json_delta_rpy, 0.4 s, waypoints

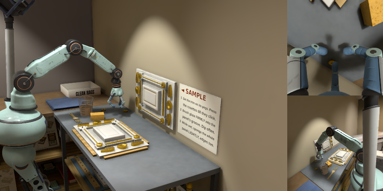R 618 -14 72, 6 0 -100, -25 97 -2, 43, tips 0 -29 132, 26 15 133, -26 15 133. Base. Camera -225 -1932 755, 46 84 -27, 88 -48 1

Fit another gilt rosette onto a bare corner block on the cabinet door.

{"arm": {"position": {"x": 50.7, "y": 60.1, "z": -12.1}, "rotation": {"roll": 0.2, "pitch": -0.6, "yaw": 1.3}, "thumb": {"thumb_x": 0.0, "thumb_y": 0.0, "thumb_z": -0.1}, "index": {"index_x": -0.1, "index_y": 0.0, "index_z": 0.3}, "middle": {"middle_x": 0.1, "middle_y": 0.2, "middle_z": 0.1}}, "base": {"forward": 0.0, "left": 0.2, "turn_left": 0.0}}
